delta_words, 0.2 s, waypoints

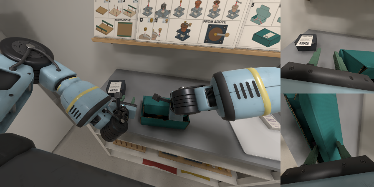R 154 393 306, 11 84 54, 14 -55 82, 58. L -61 380 359, 12 31 94, 98 13 -17, 42. Base. Head 14 44. Camera 515, 0 69 72, 100 0 0

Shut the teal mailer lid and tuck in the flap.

R left 1 down 9 near 5 tipaway 0 open 5 L left 11 up 5 away 28 cw 3 tipleft 13 open 3 B500500500 E499500
